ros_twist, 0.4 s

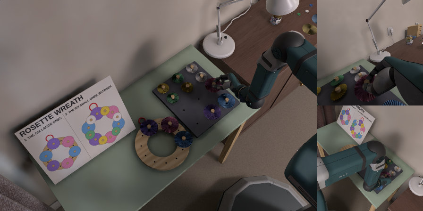R 624 -20 878, 63 49 -61, 61 -79 0, 4, tips 15 32 124, 16 59 125, 6 44 66. Base. Camera 117 671 2132, 40 -28 -87, -59 -81 -1

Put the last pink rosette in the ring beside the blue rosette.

twist: {linear: {x: -0.086, y: 0.181, z: 0.023}, angular: {x: -0.01, y: 0.00, z: 0.32}}
gripper: {position: 0.000}
thumb: {thumb_x: 0.000, thumb_y: 0.000, thumb_z: 0.000}
index: {index_x: 0.000, index_y: 0.000, index_z: 0.000}
middle: {middle_x: 0.000, middle_y: 0.000, middle_z: -0.004}
cmd_vel: {linear: {x: 0.000, y: 0.000}, angular: {z: 0.000}}
